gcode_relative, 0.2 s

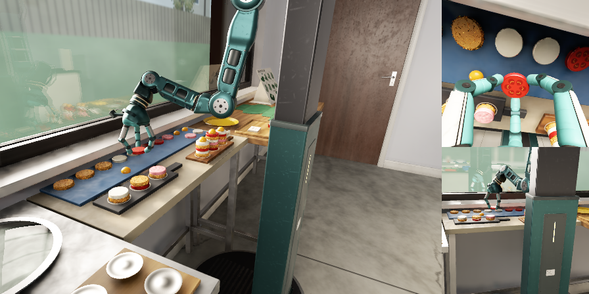R 400 167 64, 0 -1 -100, -25 -97 1, 48, tips 0 -33 152, 27 16 152, -28 16 152. Base. Camera -292 851 426, 43 -83 -35, -88 -47 4

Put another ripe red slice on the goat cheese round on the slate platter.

G91 G1 X-6.4 Y46.6 Z2.7 A-0.1 B-0.3 C1.2 S33.1
